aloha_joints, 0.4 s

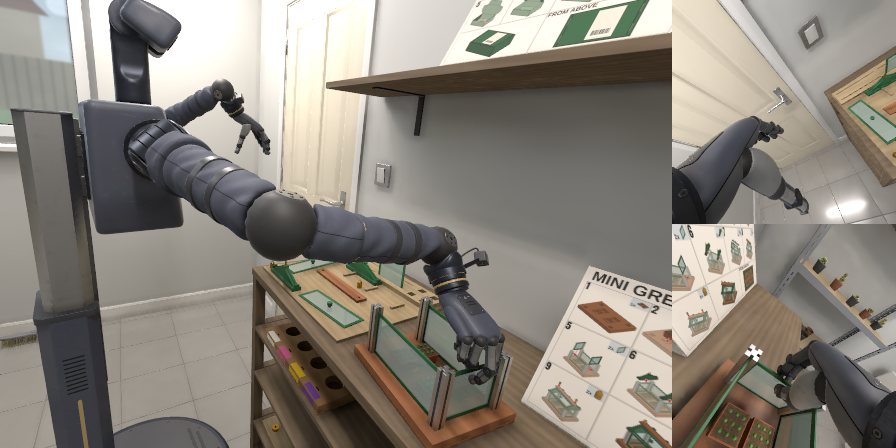R joints 42 77 -52 77 41 -88 103, 427 -703 111, -3 -8 -100, -20 -98 9, 0, tips 15 39 124, 24 54 125, 6 53 125, -10 43 56, -22 41 51. L joints 103 67 -69 125 82 -94 56, 456 259 388, 0 0 -100, -100 0 0, 96, tips 15 12 123, 21 -106 124, 4 -106 125, -13 -107 122, -28 -104 102. Torso joints 774. Base. Camera -79 -930 484, 60 75 -26, 79 -61 8
[1.797, 1.162, -1.207, 2.179, 1.424, -1.644, 0.982, 1.00, 0.015, 0.012, 0.123, 0.021, -0.106, 0.124, 0.004, -0.106, 0.125, -0.013, -0.107, 0.122, -0.028, -0.104, 0.102, 0.729, 1.351, -0.901, 1.338, 0.722, -1.534, 1.799, 0.00, 0.015, 0.039, 0.124, 0.024, 0.054, 0.125, 0.006, 0.053, 0.125, -0.010, 0.043, 0.056, -0.022, 0.041, 0.051, 0.774, 0.000, 0.000, 0.000]

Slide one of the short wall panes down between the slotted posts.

[1.798, 1.163, -1.207, 2.179, 1.424, -1.644, 0.982, 1.00, 0.015, 0.012, 0.123, 0.021, -0.106, 0.124, 0.004, -0.106, 0.125, -0.013, -0.107, 0.122, -0.028, -0.104, 0.102, 0.728, 1.350, -0.902, 1.339, 0.722, -1.534, 1.799, 0.10, 0.015, 0.035, 0.124, 0.024, 0.059, 0.125, 0.006, 0.058, 0.125, -0.010, 0.043, 0.055, -0.021, 0.041, 0.051, 0.774, 0.000, 0.000, 0.000]
